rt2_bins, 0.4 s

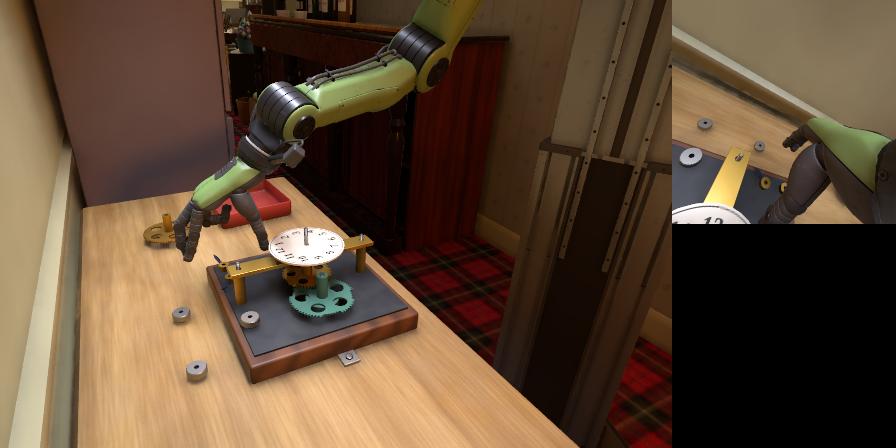R 517 -394 93, -1 0 -100, 79 -61 -1, 96, tips 16 -11 123, 23 102 126, 6 105 125, -10 41 66. Base. Camera 869 114 430, -69 -57 -44, -64 77 1

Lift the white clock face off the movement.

0 128 128 132 128 128 128 0 128 128 128 128 128 128 128 129 128 128 128 128 128 128 128
